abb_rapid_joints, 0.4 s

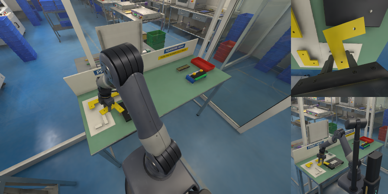R joints -11 38 89 14 51 74, 505 127 82, 0 19 -98, -95 -31 -6, 40. Torso joints 474. Base. Camera 7 114 692, 56 -33 -76, -51 -86 0
MoveAbsJ [-10.7,38.3,89.0,14.0,51.1,73.7], vmax, fine, tool0;
g_MoveTo 40.5;
Set_torso [473.9];
Set_base [0.0,0.0,0.0];

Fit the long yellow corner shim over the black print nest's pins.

MoveAbsJ [-7.6,34.7,94.7,6.8,50.2,40.5], vmax, fine, tool0;
g_MoveTo 30.9;
Set_base [0.0,0.2,0.0];
